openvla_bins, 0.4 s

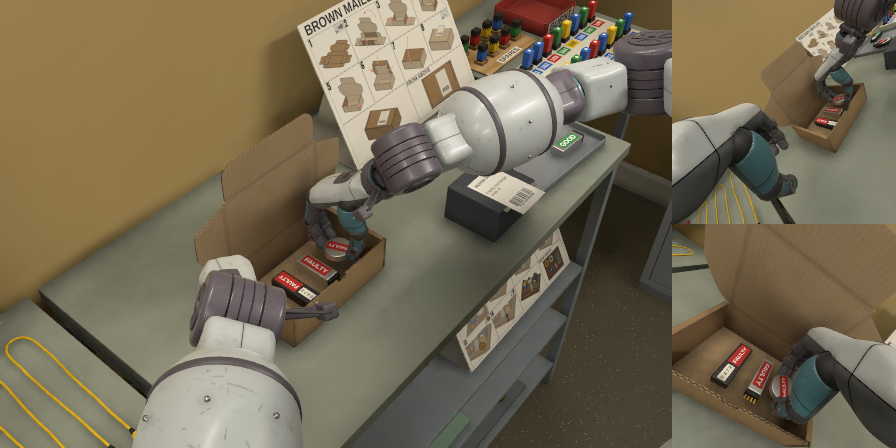R 1 33 1294, 1 74 67, -76 -43 48, 38, tips 21 27 153, 31 86 155, 5 85 155. L -130 139 1027, -5 62 79, 33 75 -57, 47, tips 22 -24 153, 30 -92 154, 6 -92 155. Base. Camera 952, 0 -74 -68

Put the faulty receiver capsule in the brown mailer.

128 141 140 128 128 128 50 128 128 128 128 128 128 128 128 128 128 128 128 128 128 128 100 128 128 128 128 128 128 128 128 128 128 128 128
